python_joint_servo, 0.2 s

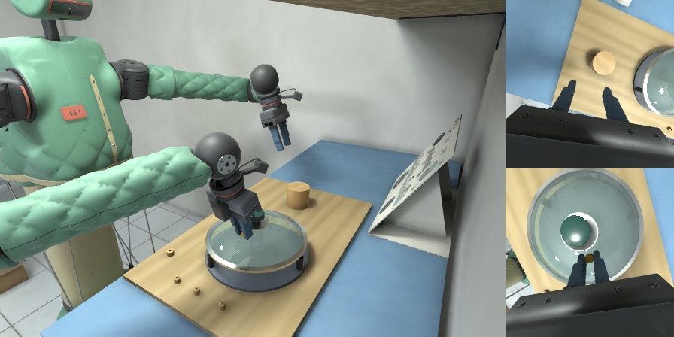R joints 72 37 -73 102 -98 83 -18, 796 -68 928, 5 28 -96, 98 -19 -1, 15. L joints 71 59 -64 122 -110 94 62, 717 287 1014, 32 2 -95, 7 -100 0, 50. Torso joints 643. Base. Camera 1123 -537 1325, -49 78 -39, 85 53 -3
right.servo_j([1.260, 0.654, -1.266, 1.773, -1.704, 1.443, -0.315])
right.gripper.move(0.015)
left.servo_j([1.238, 1.023, -1.117, 2.126, -1.928, 1.648, 1.080])
left.gripper.move(0.050)
torso.move(0.643)
base.move(0.000, 0.000, 0.000)

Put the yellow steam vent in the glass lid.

right.servo_j([1.260, 0.653, -1.267, 1.773, -1.705, 1.443, -0.313])
right.gripper.move(0.029)
